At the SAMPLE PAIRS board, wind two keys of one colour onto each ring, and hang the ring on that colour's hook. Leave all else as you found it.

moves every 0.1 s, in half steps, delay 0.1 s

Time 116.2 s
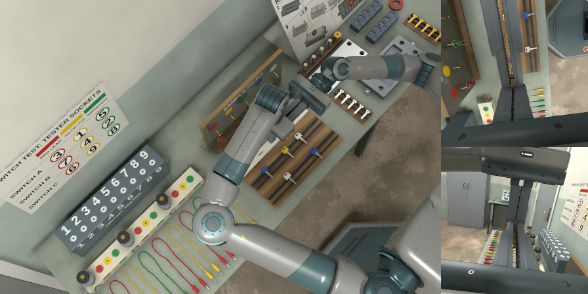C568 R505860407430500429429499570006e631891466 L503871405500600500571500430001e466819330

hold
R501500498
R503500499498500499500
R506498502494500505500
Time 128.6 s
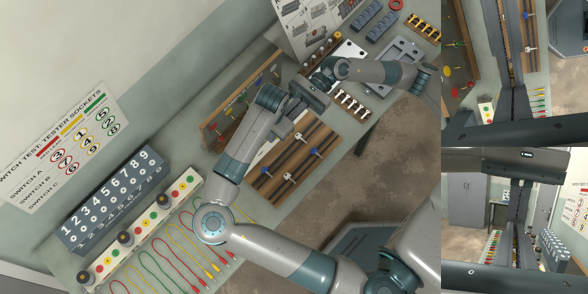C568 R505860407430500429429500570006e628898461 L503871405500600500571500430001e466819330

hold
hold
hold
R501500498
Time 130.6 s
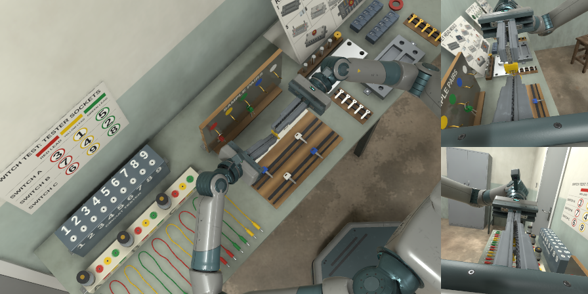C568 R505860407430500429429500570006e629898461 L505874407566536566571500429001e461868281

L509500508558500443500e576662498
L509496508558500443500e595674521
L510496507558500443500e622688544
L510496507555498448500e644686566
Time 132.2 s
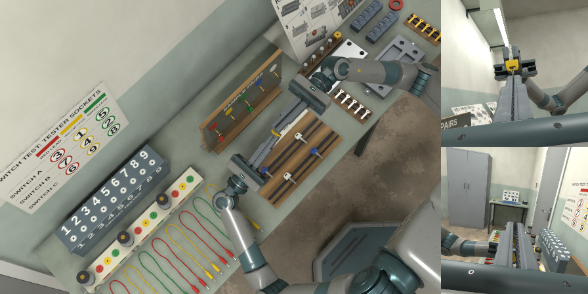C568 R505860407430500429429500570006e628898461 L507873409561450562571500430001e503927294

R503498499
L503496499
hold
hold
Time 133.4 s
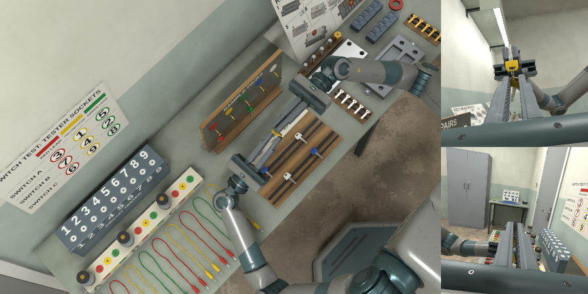C568 R506860408430500429429500570006e629898461 L508873409561451562571500430016e503927293

L499500494473500525500
L499502494464500536500
L497502493454500546500
L496502492448500552500e375366453
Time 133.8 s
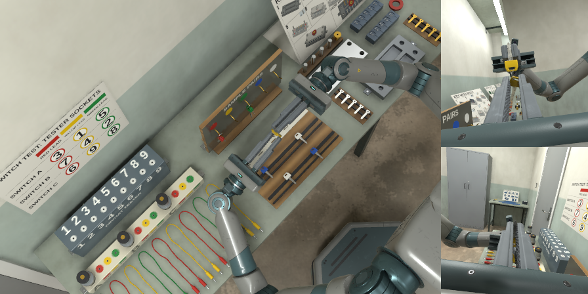C568 R506860408430500429429500570006e629898461 L507874409567469568571500430016e495921289

L494502491444500554500e375348463
L492500490443500555500
L492500490443500555500
L492498490442500557500
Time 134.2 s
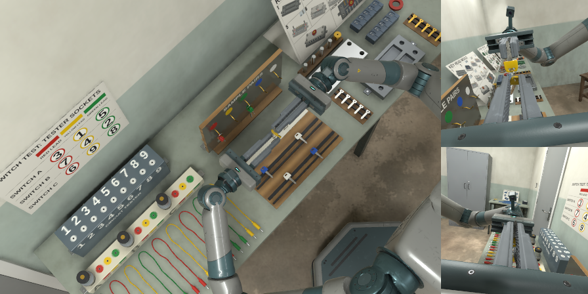C568 R505860407430500429429500570006e629898461 L506874408570512570571500429016e475898282

L492498490442500557500
L492496490442500557500
L494494491443500555500
L495492494443498555500
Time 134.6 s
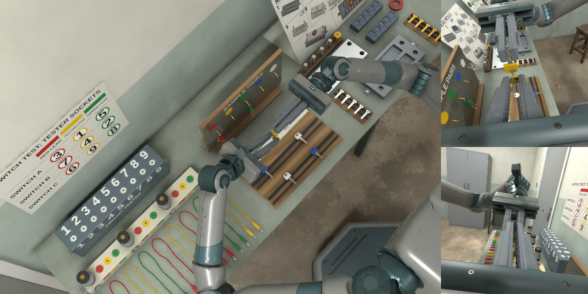C568 R505860407430500429429500570006e629898461 L505874406558559557571499429016e461869291

L495490494445498557500
L495490494443500558500
L496488492442500557500
L497488493443500555500
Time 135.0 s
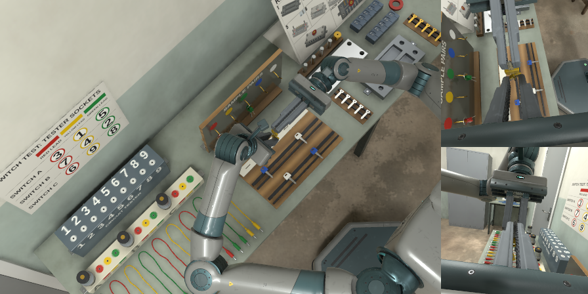C568 R505860407430500429429500570006e629898461 L504873406537585537571500429016e458854304

Re496500499 L499488494447500553500e528382626
L501488496453500548500e533378605
L501490496462500537500e534382581
L501490496472500527500e529406556
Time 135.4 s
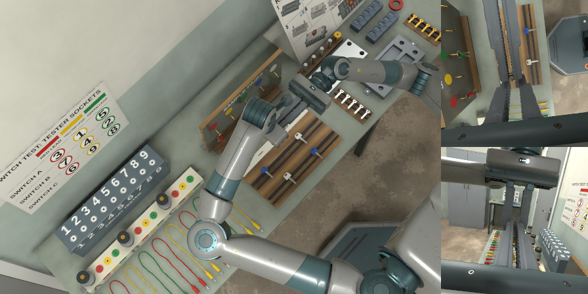C568 R506860408430500429429500570006e629898461 L504872405510599510571500430016e462835324

L499494497484500516500e521440533
hold
L499498497498500503500
hold
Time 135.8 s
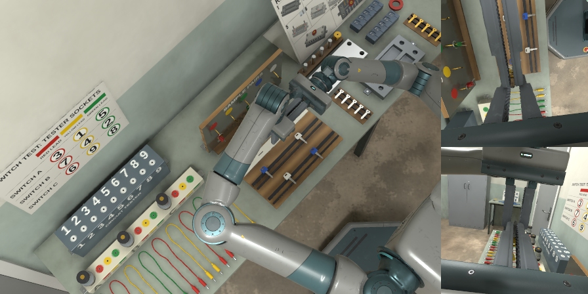C568 R506860408430500429429500570006e629898461 L503871405500600500571500430016e466822331

hold
hold
L501498498500500500484
hold
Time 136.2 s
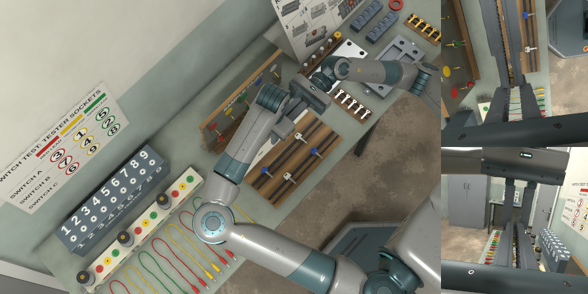C568 R506860408430500429429500570006e629898461 L503871405500600500571500430012e466822331

hold
hold
hold
hold
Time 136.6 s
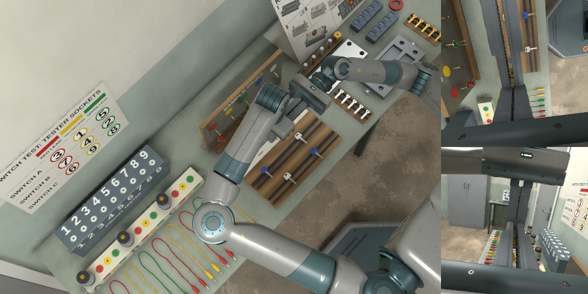C568 R506860408430500429429500570006e629898461 L503871405500600500571500430001e466822331

L504500498507500493500
R503500499 L504502498516500484500
L501504498528500473500
R502502497 L501506498539500464500
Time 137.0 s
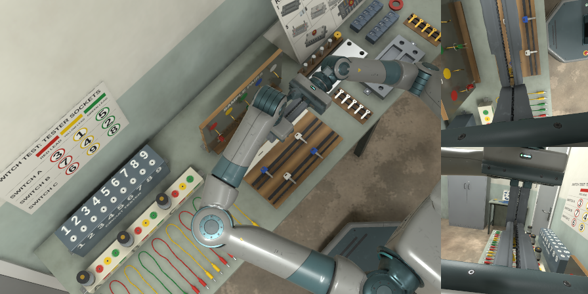C568 R506860408430500429429500570006e629898461 L504871405507600506571500430001e464825326

R501500496 L501508498548500455500
L503508499552500448500
L504508501556500446500
L506506502557500445500e488616371
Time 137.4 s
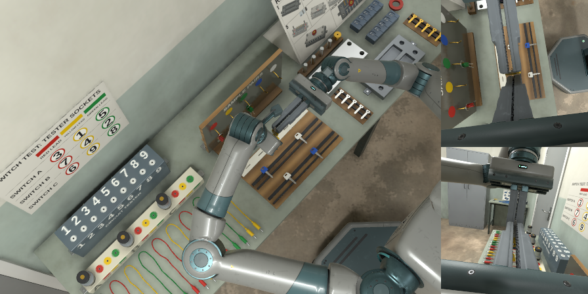C568 R506860408430500429429500570006e629898461 L504873406529591529571500429001e459836312

L508506503557500445500
L507504504557500445500
L508504506557500445500
L510504507557500445500
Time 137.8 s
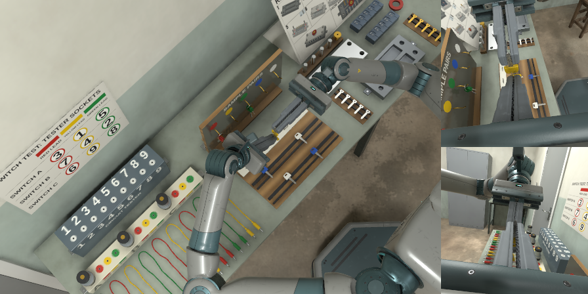C568 R506860408430500429429500570006e629898461 L505874406554564554570500429001e457855292

L510502507557498445500
L509502508558498443500
L509500508558498443500
L510500510558500443500e583662499
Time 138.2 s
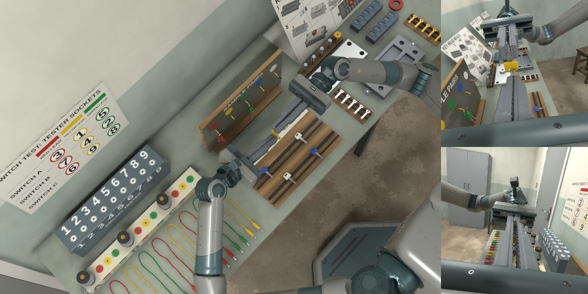C568 R506860408430500429429500570006e629898461 L506875407569525568571500429001e464876280

L510498510558500443500
L512496508557500445500e619670542
L512496508555500448500e640670564
L510494507549498453500e649656580
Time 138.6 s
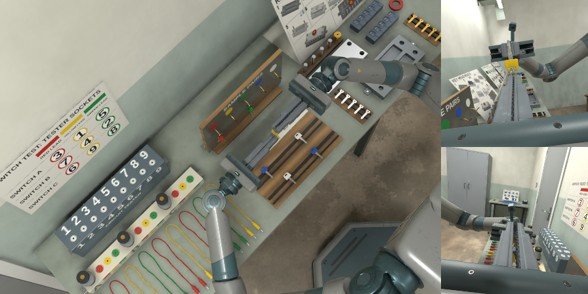C568 R506860408430500429429500570006e629898461 L507874409569481569571500429001e478902280

L509494504540500462500e636624581
L508496503529500471500e611590571
L507496500518500484500e570552550
L504498501508500491500
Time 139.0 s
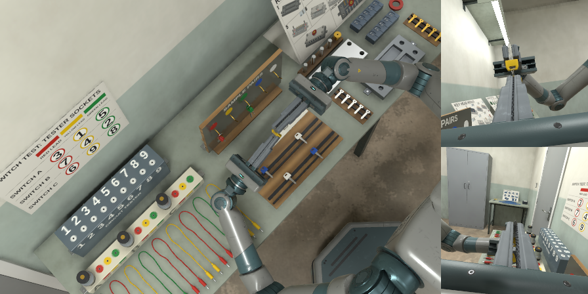C568 R506860408430500429429500570006e629898461 L507874409562453563571500430001e500924291

hold
L501498498
hold
hold
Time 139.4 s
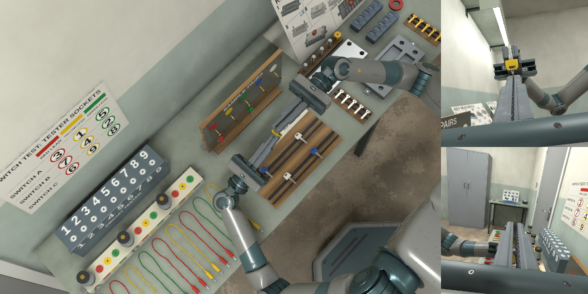C568 R506860408430500429429500570006e629898461 L508874409561450562571500430001e505928294

L503498499500500500515
hold
hold
hold
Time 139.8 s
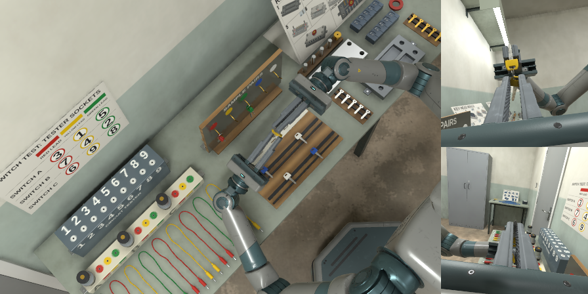C568 R506860408430500429429500570006e629898461 L508874410561450562571500430016e505928294

L501498498498500503500
L501498496490500510500
L499500494479500520500
L497500493469500532500
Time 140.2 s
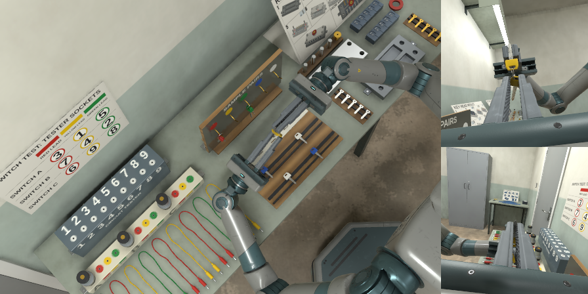C568 R506860408430500429429500570006e629898461 L508874410562454563571500430016e504927294

L497502493457500541500
L496500492450500548500e375380449
L494500491445500552500e371358456
L495500489443500555500
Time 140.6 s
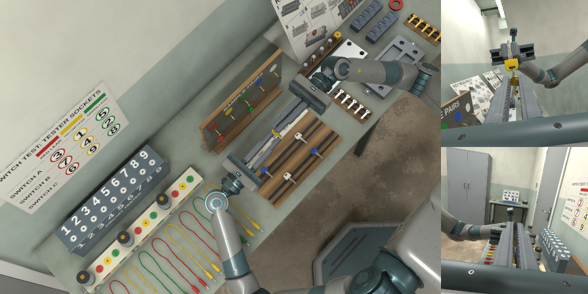C568 R506860408430500429429500570006e629898461 L507875409570484570571500429016e489915286

L493500488443500555500
L493500488443500555500
L492498490443500555500
L493496493442500557500
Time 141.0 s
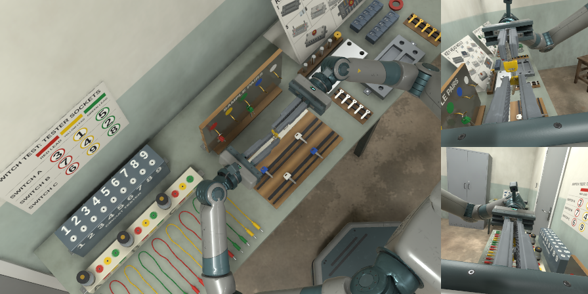C568 R506860408430500429429500570006e629898461 L506875407567533566571500429016e467884284

L493494493442500557500
L493492493442500557500
L494490491443500555500
L496490492445500557500
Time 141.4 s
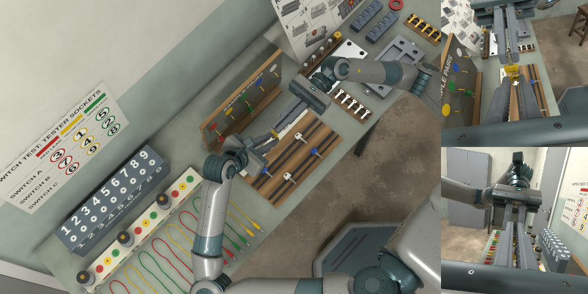C568 R506860408430500429429500570006e629898461 L505874406553567552571499429016e460868293

L497490493443500558500
L496488495443500558500
L498486496444500554500e520372630
L499488497449500550500e530362612
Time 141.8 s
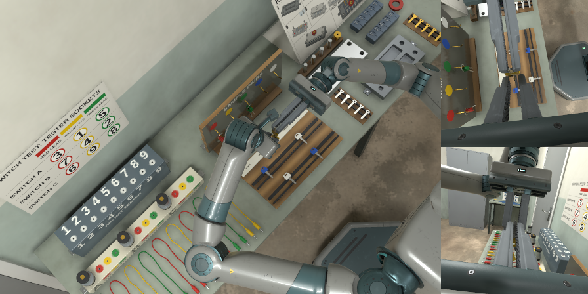C568 R506860408430500429429500570006e629898461 L504873406526593526571500429016e459848313

L501488496456500543500e532366587
L501492496468500534500e533386566
L499492494478500521500e525420541
L499496497489500512500
